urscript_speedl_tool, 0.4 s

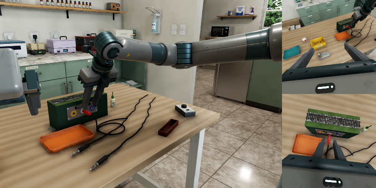R -189 290 748, -35 88 33, 70 0 71, 34. L -241 137 297, -38 56 74, 88 -3 47, 128. Camera 391, 1 31 95, 100 -2 0

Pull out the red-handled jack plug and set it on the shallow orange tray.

speedl(in_tool([0.000, 0.002, 0.075, -0.01, 0.00, 0.00]), a=5) # right
rq_move(187) # right
speedl(in_tool([0.000, 0.000, 0.000, 0.00, 0.00, 0.00]), a=5) # left
rq_move(0) # left
